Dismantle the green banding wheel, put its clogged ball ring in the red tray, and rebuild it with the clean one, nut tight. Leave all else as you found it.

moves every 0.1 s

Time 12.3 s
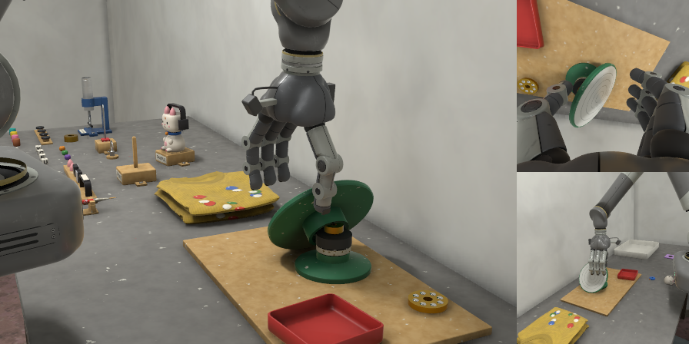C516 R512576494495600507440491580099t500434676i530553678m500557678r470559678e455440448

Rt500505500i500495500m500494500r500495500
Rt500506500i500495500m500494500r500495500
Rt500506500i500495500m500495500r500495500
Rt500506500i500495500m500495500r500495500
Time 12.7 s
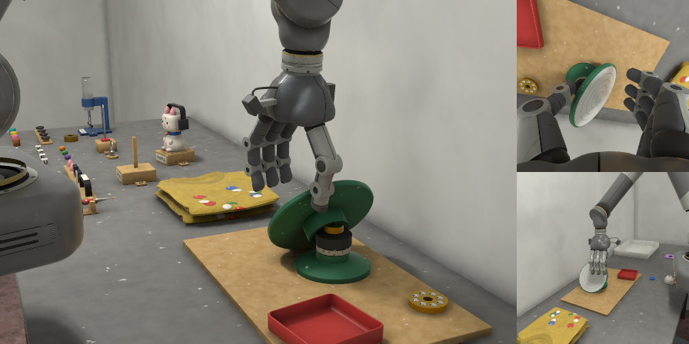C516 R512576494495600507440491580087t500440676i530547678m500550678r470553678e455440448

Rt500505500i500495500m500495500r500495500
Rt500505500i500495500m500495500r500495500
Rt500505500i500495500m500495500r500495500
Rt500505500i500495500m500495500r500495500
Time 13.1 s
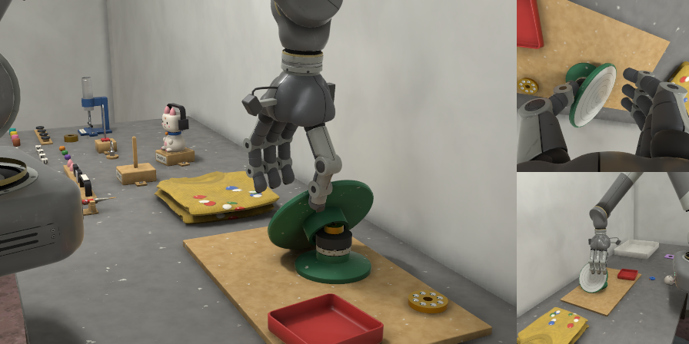C516 R512576494495600507440491580076t500445676i530542678m500545678r470548678e455440448

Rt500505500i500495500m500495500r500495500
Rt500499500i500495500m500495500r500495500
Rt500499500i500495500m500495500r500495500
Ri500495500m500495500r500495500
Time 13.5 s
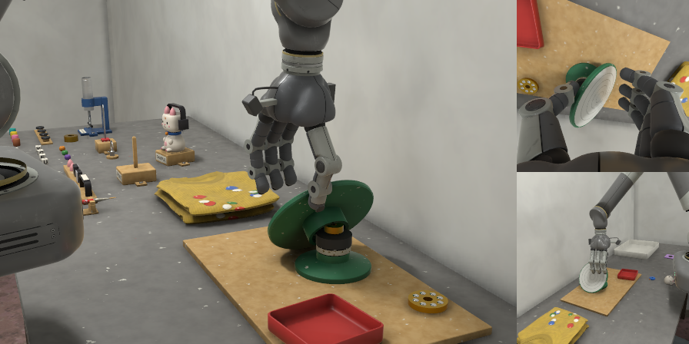C516 R512576494494600507440491580070t500445676i530536678m500539678r470542678e455440448

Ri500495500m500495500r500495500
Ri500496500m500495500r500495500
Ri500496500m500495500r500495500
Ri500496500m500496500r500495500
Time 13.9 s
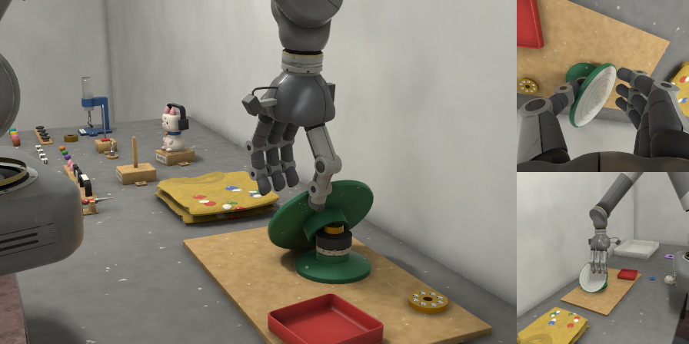C516 R512576494495600507440491580065t500445676i530531678m500533678r470536678e455440448

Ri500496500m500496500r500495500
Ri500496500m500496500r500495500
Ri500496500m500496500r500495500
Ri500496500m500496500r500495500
